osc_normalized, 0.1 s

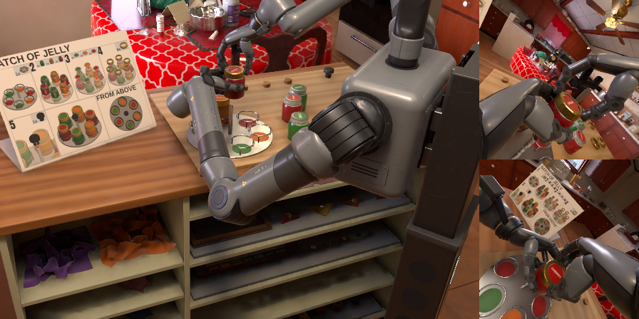R 539 -152 223, 0 -1 -100, 99 13 0, 50, tips 17 15 124, 27 82 124, 6 80 125, -14 43 56. L 540 -149 181, -53 -82 -21, -84 54 0, 56, tips 17 -10 124, 27 -82 125, 6 -84 125, -13 -40 67. Base. Camera -217 1118 870, 42 -73 -54, -85 -52 4

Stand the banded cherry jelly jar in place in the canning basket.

[0.002, 0.003, -0.002, 0.002, -0.005, -0.129, 0.27, 0.000, 0.000, 0.000, 0.000, 0.000, 0.000, 0.000, 0.000, 0.000, 0.000, 0.000, 0.000, 0.000, 0.000, 0.000, 0.000, 0.000, 0.000, 0.16, 0.003, -0.070, -0.012, -0.003, 0.034, -0.006, 0.000, 0.035, -0.011, 0.000, 0.000, -0.010, 0.000, 0.000, 0.000]
